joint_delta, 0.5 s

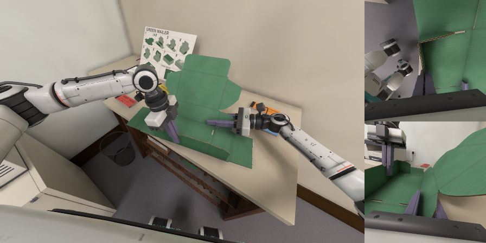R joints 44 39 -52 76 -54 51 -80, 564 -63 25, 22 93 -30, 97 -23 -1, 31. L joints 80 39 -81 107 93 -80 -36, 418 74 40, -6 -30 -95, 97 -23 1, 2. Torso joints 281. Base. Camera 148 12 448, 66 10 -74, 15 -99 0

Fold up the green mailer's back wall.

R492532480565473463551485 L500498500495507494505498 B500500500
